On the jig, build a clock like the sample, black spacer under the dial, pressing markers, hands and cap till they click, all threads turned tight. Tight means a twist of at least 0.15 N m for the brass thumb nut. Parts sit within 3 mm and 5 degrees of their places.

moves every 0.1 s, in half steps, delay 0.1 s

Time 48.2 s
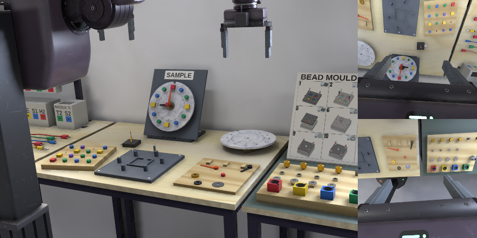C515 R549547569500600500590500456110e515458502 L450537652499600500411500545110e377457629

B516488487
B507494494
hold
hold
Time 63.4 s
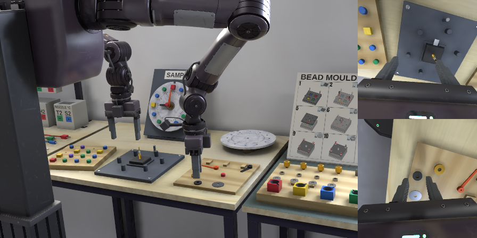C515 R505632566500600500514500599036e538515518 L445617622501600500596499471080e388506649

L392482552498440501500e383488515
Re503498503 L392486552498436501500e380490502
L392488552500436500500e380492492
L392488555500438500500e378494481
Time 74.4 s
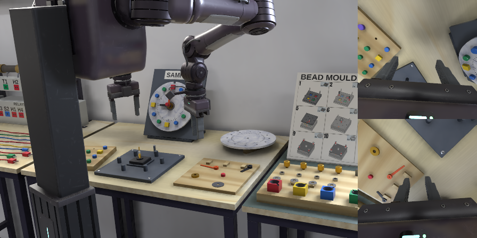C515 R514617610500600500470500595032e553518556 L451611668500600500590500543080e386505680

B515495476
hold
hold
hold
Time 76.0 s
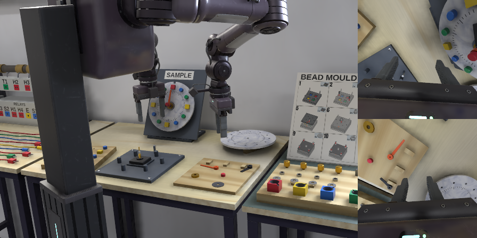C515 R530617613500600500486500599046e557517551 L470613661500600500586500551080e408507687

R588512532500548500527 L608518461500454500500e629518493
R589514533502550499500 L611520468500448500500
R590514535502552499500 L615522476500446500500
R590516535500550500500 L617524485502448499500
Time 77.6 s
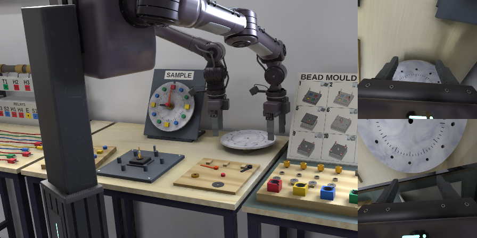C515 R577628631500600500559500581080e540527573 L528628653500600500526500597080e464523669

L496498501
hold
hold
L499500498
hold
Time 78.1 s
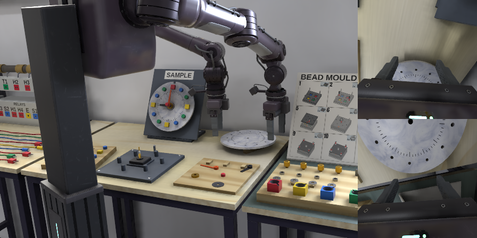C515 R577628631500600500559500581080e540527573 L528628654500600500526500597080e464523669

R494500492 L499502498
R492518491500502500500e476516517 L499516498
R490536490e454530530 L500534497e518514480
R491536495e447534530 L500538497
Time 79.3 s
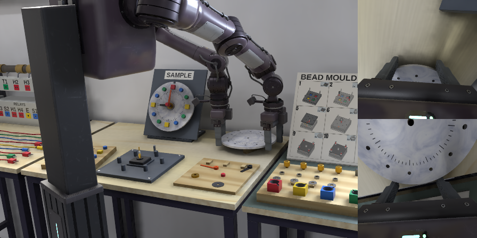C515 R575637632501600500559500581080e532532578 L530637653499600500526500597080e468527664

R487488497 L503490495
R485482494501502502500 L502480496
R477472488501506502500 L496468495499504498500
R466462484500508503500 L488462495500508500500
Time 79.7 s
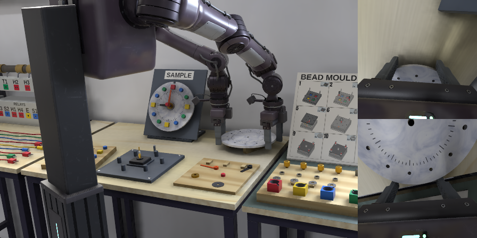C515 R574635631501600499560500580080e539528574 L530635653499600500527500596080e467525666

R451458478501510502500 L474460490502510499500
R433462472501512502500 L459464487500512497500
R416466470501514502500 L443468487497514497500
R405472466501516502500 L433470485499516498500
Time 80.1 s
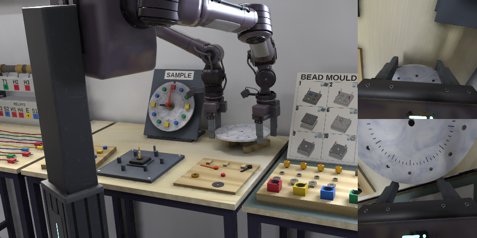C515 R564628626501600500567500574080e551523560 L522628652499600501535500594080e459521673

R400476466501516502500 L429476483499518498500
R400480466500516503500 L431480482499518498500e452480529
R401484465500516503500 L431482482499518498500e453482525
R401486465501516502500 L431486479499518498500e454486522
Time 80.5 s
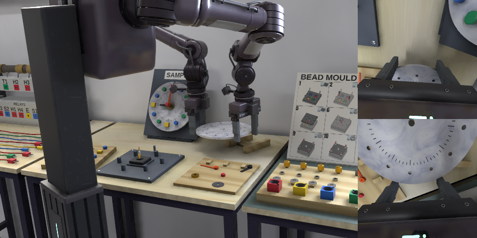C515 R544623618501600499577500564080e555524552 L506623650499600500547500588080e448517680

R400488466501514502500 L431488479499518498500e454488520
R398488467503514503500e497506503 L431488479499518498500
R398490467503516503500e496498511 L428490479499518498500
R398492467501516502500e492494522 L431492479499518498500
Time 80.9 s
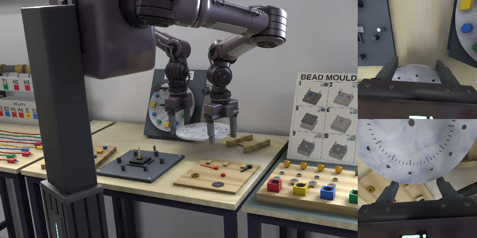C515 R523622610501600499584500554080e555525551 L489621647499600500558500581080e437515684

R398492467501516502500e487496531 L431492479499520498500
R399494469501514502500e483494540 L433494478499520498500
R399494469501514502500e477498545 L431494476499518498500
R398494470501516502500e472496551 L431494476499518498500
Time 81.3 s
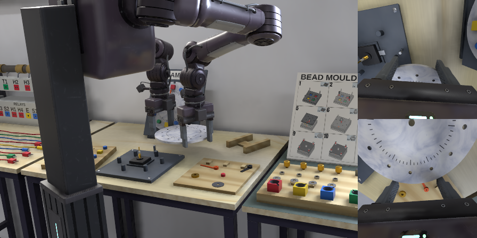C515 R502621603501600499591500542080e552524559 L474621643499600500569500573080e426514687

R398496470501516502500e465502555 L431496476499520498500
R401498470503516500500e457502558 L433498475499520498500
R402500472504514502500e452502558 L433500472499518498500e435512496
R392502472502510506500e448518550 L428504469497518503500e432516496
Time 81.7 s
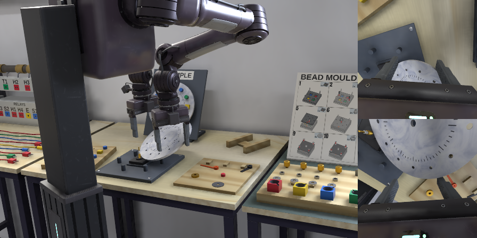C515 R486620597503600499596498529082e545524569 L462620641500600501576499565081e417513687

R400502479502508506500e454538530 L432504470496518501500
R439502485501504504500e477534506 L448504481497514500500
R481500492501502504500 L476502489498508501500e475504495
hold
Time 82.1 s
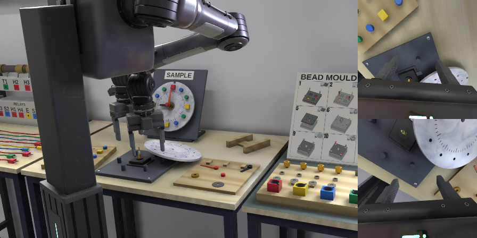C515 R466621592501600499598499522080e535530577 L446621636501600500583499555080e403516685

hold
hold
hold
B499500500
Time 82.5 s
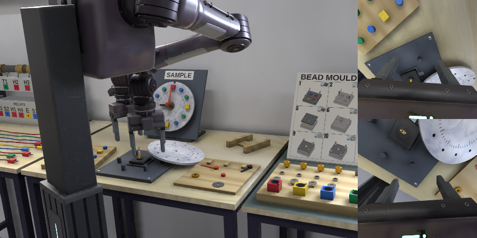C515 R468621592499600500598501522080e536530576 L448621636500600500584500554080e403516685

B491501503
R500498497 B477503509
B462504515
B451505518
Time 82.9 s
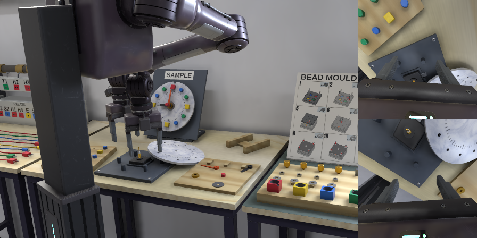C515 R463621590499600500597501523080e527530574 L442622633499600500583501556080e392516679

B447506520
B450506519
B459504516
B472503510
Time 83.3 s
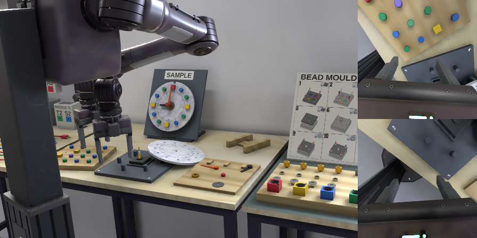C515 R438621577500600500596500529080e508530567 L415621619501600500579499561080e367516664

L514500504 B489501504
hold
hold
hold
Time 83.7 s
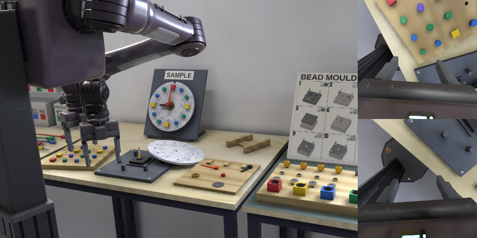C515 R436621576500600500595500530080e506530565 L412621617500600500579500562080e364516662

hold
hold
hold
hold
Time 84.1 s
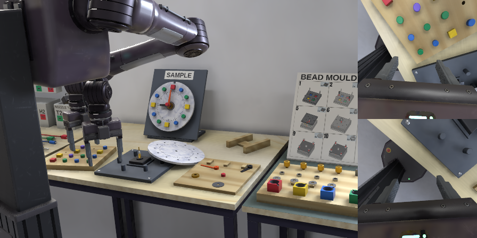C515 R436621576500600500595500530080e505530566 L412621618500600500579500562080e364516662

hold
hold
R517496505501502502470e517480496 L521496506501502502530
R533492509501504504500e536472484 L541492515501506504500
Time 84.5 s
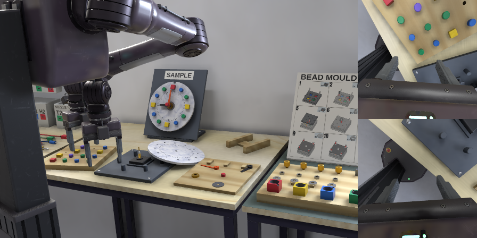C515 R437621576499600500595501530080e507529565 L413621618500600500579500562080e366516663

R548490515501506507500e550474467 L559492524501508507500
R558492520501506507500 L571492530501510507500
R566494524501506507500 L580492535501510507500
R569494524502508509500 L583494538502510509500
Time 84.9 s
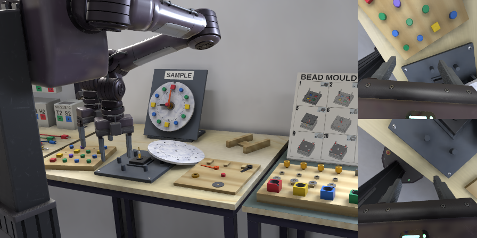C515 R448619580495600500596505526053e518523556 L427620624495600500583504556104e382516665

R570496525502508509500 L584494537502512509500
R570498525499508508500 L584496537499512508500e587492493
R570500525499508508500 L584498537499512508500
R573504526502508509500e529482456 L586500538501512507500
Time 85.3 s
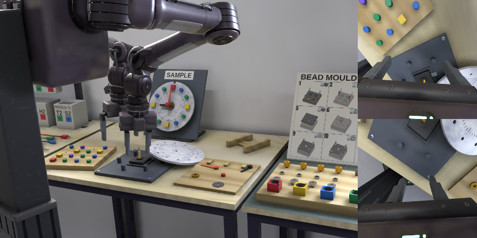C515 R464619586488599501597511520050e527520544 L446619633488599501587510549110e401515664

R570510525502508509500 L586502538501512507500
R569512524499508508500 L583504538501510507500
R566518524499508508500 L582508537499510508500
R562522522501508507500 L578512535499510508500e594496451
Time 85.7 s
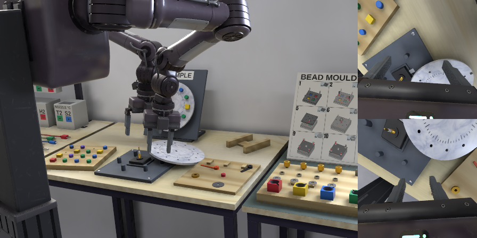C515 R480621592481598502597518514050e531519537 L465620642482598502590516541110e419516657

R551526518501508507500 L567514531501510507500e588494446
R540528514499506506500 L557512528501508504500
R525526508500504503500 L539514520501506504500
R514520507501502502500 L523514512501504502500
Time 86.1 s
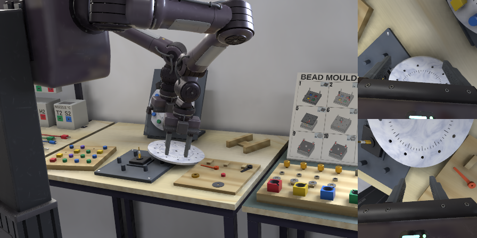C515 R491628596476597503597523509050e531521536 L480624648476597503591522535110e435517647

R504510505501502502500 L511508507
hold
hold
R499498498
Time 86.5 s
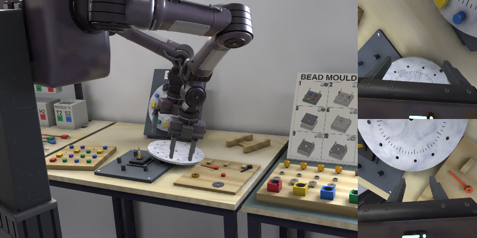C515 R492630597475597504597524508050e531522536 L483625650476597503592522533110e437518645

hold
hold
R497498500 L496500498
R496498501 L493500498
hold
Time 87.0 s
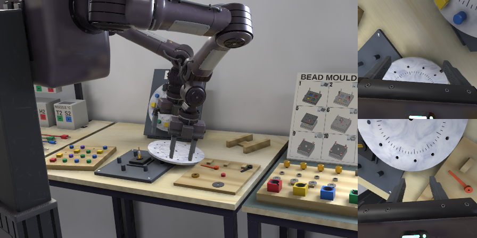C515 R492630597476597504597524508050e531522536 L482625650476597504592522534110e436518645

hold
hold
R493518501499500498500 L493516501
R488534502 L490532500
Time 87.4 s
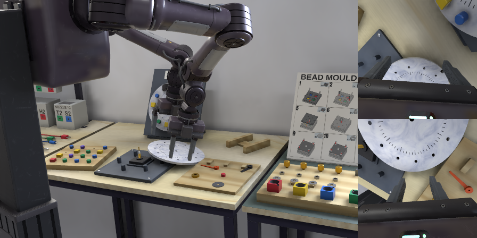C515 R492630597476597504597524508050e530523537 L482626650476597504592521534110e436519645

R488536502 L489536499499500498500
R491528505e488510517 L492528496
R494516505e490506519 L494518492
R495506507 L500508490
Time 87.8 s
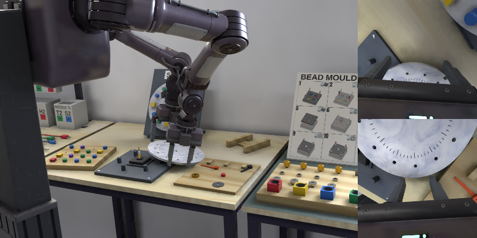C515 R490638598476597503597524508050e528526540 L480633649476597503592521534110e436523644

R496502508 L500502487
R496498508 L500498487
R498498507 L500498490
hold
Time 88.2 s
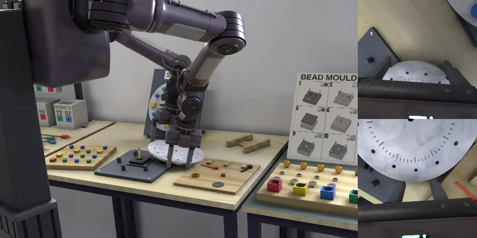C515 R490638600476597503597524508050e527527541 L481634648476597504592521534110e437523643

hold
R498492507 L500494490
R498486507502500499500 L500488490
R498478507502500496500 L499482493499502496500
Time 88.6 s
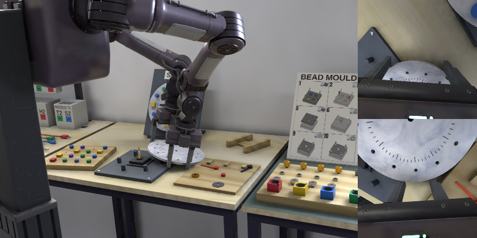C515 R490638600476597502597524508050e527526541 L481634648476597504592521534110e436523643

R498470507501500492500 L498478491498502491500
R497464505501500486500 L495474491494500487500
R494460505500500482500 L494474489493500482500
R490460503499500480500 L493474488495502481500
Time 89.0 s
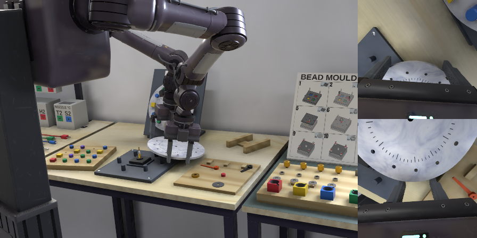C515 R490632599484599501598516508050e528522543 L480629648484599503593514534110e429518651

R490460503499500483500 L491472486495502481500
R487464500500500484500 L489476486496502483500
R484470500501500486500 L487478485496502485500
R483478498501500492500 L486482483497502490500
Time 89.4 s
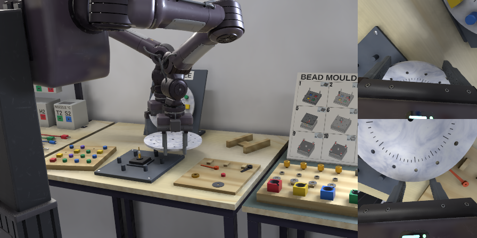C515 R488625599497600499600503507050e526519547 L478624647497600501594503534110e417515659

R484484500502500496500 L489488483
R491490502 L494492487
hold
R499494506502500499500
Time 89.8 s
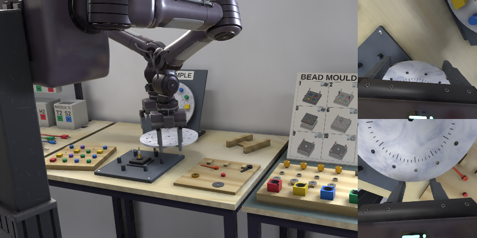C515 R485623598500600499600500507050e526518548 L476622646500600501594500533110e415514660

hold
hold
R482496500e496496508 L483496483497502500500e494494502
R462494492503502500500 L467496475e481494508
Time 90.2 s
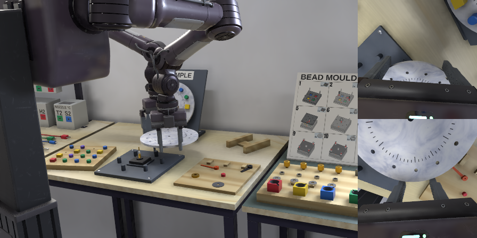C515 R485623598500600498600500507050e525518549 L476622646500600501594500533110e414513660

R449492488 L453494471497504500500e470496511
R438492484 L445494468e462496513
R434494482503502500500 L439496467497504500500e459496513
R434496482503502500500 L438498465497504500500e458498511
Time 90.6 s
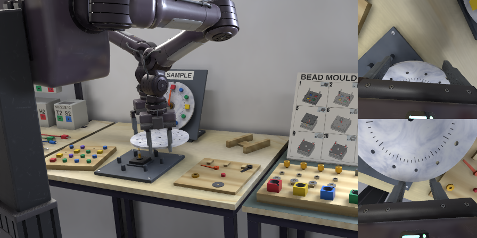C515 R474622593500600498600500506050e523520552 L465622642500600501595500532110e405512663

R439496483 L445498468e464496509
R447496486503502500500 L452500470497504500500
R461498490 L464500475
R475500495 L477500478
